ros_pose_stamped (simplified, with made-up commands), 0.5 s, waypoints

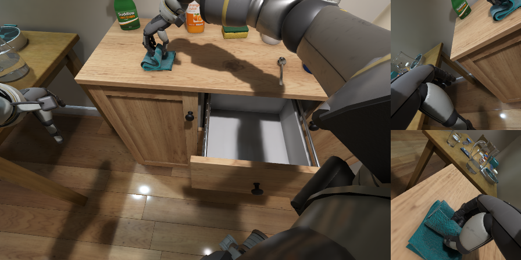R 798 -289 840, 0 0 -100, 68 73 0, 21, tips 13 24 104, 18 57 105, 3 58 105, -11 55 102, -24 57 92. L 677 40 870, 4 -1 -100, -95 30 -4, 81, tips 13 10 103, 18 -89 104, 3 -89 105, -11 -90 102, -24 -88 86. Camera 306 -45 1184, 43 -35 -83, -63 -77 0
right_pose: {position: {x: 0.7978, y: -0.2893, z: 0.8402}, orientation: {x: -0.368, y: -0.930, z: 0.000, w: 0.000}}
right_gripper: {position: 0.0212}
right_thumb: {thumb_x: 0.0127, thumb_y: 0.0235, thumb_z: 0.1040}
right_index: {index_x: 0.0178, index_y: 0.0569, index_z: 0.1052}
right_middle: {middle_x: 0.0029, middle_y: 0.0577, middle_z: 0.1050}
right_ring: {ring_x: -0.0108, ring_y: 0.0549, ring_z: 0.1024}
right_little: {little_x: -0.0238, little_y: 0.0567, little_z: 0.0923}
left_pose: {position: {x: 0.6774, y: 0.0397, z: 0.8700}, orientation: {x: -0.589, y: 0.808, z: -0.017, w: 0.012}}
left_gripper: {position: 0.0806}
left_thumb: {thumb_x: 0.0126, thumb_y: 0.0103, thumb_z: 0.1033}
left_index: {index_x: 0.0177, index_y: -0.0890, index_z: 0.1043}
left_middle: {middle_x: 0.0034, middle_y: -0.0895, middle_z: 0.1053}
left_ring: {ring_x: -0.0106, ring_y: -0.0901, ring_z: 0.1021}
left_little: {little_x: -0.0236, little_y: -0.0879, little_z: 0.0857}

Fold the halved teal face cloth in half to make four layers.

right_pose: {position: {x: 0.7943, y: -0.2943, z: 0.8606}, orientation: {x: -0.368, y: -0.930, z: 0.002, w: 0.002}}
right_gripper: {position: 0.0347}
right_thumb: {thumb_x: 0.0124, thumb_y: 0.0145, thumb_z: 0.1042}
right_index: {index_x: 0.0179, index_y: 0.0639, index_z: 0.1053}
right_middle: {middle_x: 0.0032, middle_y: 0.0644, middle_z: 0.1050}
right_ring: {ring_x: -0.0109, ring_y: 0.0647, ring_z: 0.1026}
right_little: {little_x: -0.0229, little_y: 0.0661, little_z: 0.0913}
